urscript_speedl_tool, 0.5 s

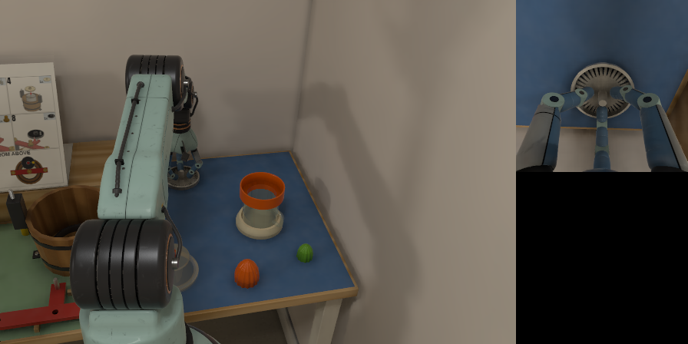R -167 853 1107, 0 100 0, -97 0 25, 29, tips 0 -22 147, 19 11 147, -19 11 147. Base. Camera 879, 4 60 80, 100 -6 0

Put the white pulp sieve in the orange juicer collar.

speedl(in_tool([0.000, 0.000, 0.000, 0.00, 0.00, 0.00]), a=5)
rq_move(231)
set_thumb([0.000, 0.018, 0.000])
set_index([-0.017, -0.010, 0.000])
set_middle([0.013, -0.009, 0.000])
set_base([0.000, 0.000, 0.000])
